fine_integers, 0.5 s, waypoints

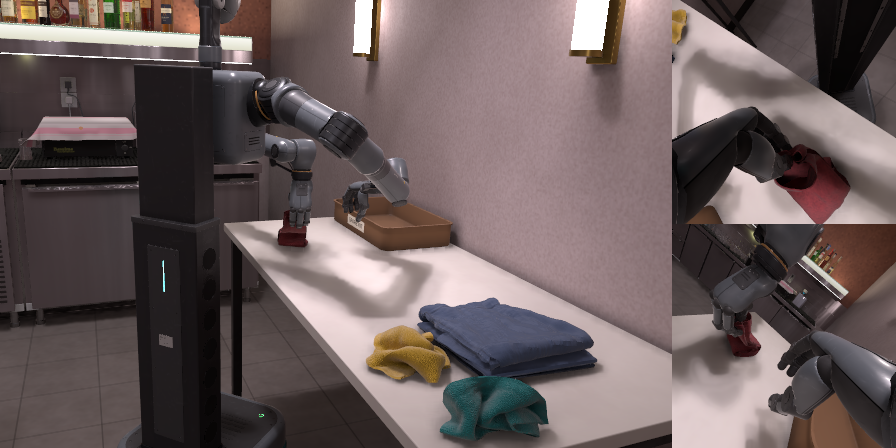R 298 -349 937, 16 27 -95, 50 81 31, 38, tips 17 20 124, 26 74 125, 6 74 125, -15 74 121. L 245 -173 899, 44 28 -85, 72 46 52, 0, tips 17 -42 122, 25 -58 124, 6 -59 124, -13 -54 121. Base. Camera -1388 -1015 1367, 89 38 -25, 40 -91 4
29846,-34866,93670,8241,29121,4698,3797,1657,1969,12356,2600,7403,12467,560,7428,12498,-1503,7425,12092,24531,-17309,89926,13485,24472,6877,0,1673,-4217,12186,2452,-5833,12444,560,-5880,12371,-1320,-5395,12053,0,0,0

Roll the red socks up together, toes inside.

29852,-34778,93695,8364,29072,4684,3804,1671,2125,12359,2577,7362,12463,560,7386,12493,-1495,7435,12091,23609,-17854,86716,13248,23775,7808,0,1890,-5587,11671,2355,-4762,12049,560,-5450,12193,-1335,-5464,12052,7,-3,9
